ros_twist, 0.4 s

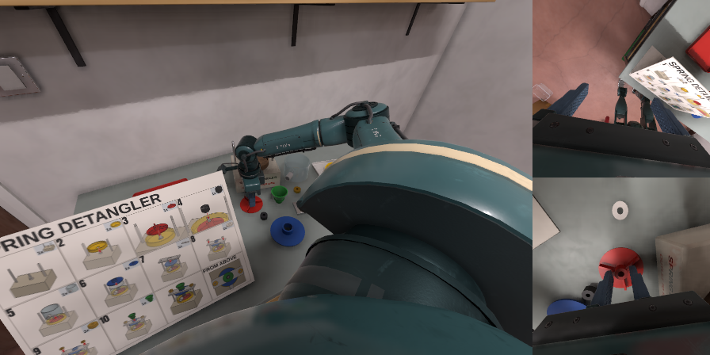R 422 -405 26, 0 0 -100, 79 -62 0, 29. L 464 230 390, 0 0 -100, 0 -100 0, 110. Base. Head -51 41. Camera 82 -65 550, 47 -58 -66, -78 -63 0

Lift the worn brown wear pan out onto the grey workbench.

right_twist: {linear: {x: 0.000, y: 0.000, z: 0.031}, angular: {x: 0.00, y: 0.00, z: 0.00}}
right_gripper: {position: 0.034}
left_twist: {linear: {x: 0.000, y: 0.000, z: 0.000}, angular: {x: 0.00, y: 0.00, z: 0.00}}
left_gripper: {position: 0.110}
cmd_vel: {linear: {x: 0.000, y: 0.000}, angular: {z: 0.000}}
head: {pan: 0.00, tilt: 0.00}
